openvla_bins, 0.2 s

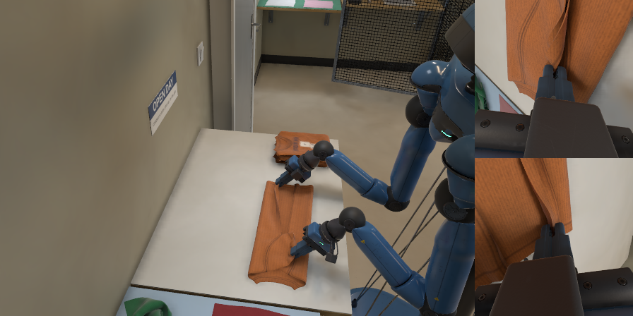R 167 95 1605, -66 55 52, -73 -62 -28, 5. L 186 300 1301, -66 54 52, 73 62 28, 4. Base. Camera 1023, 0 -82 -57

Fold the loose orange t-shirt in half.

129 128 128 128 128 128 51 128 128 128 128 127 129 52 128 128 128
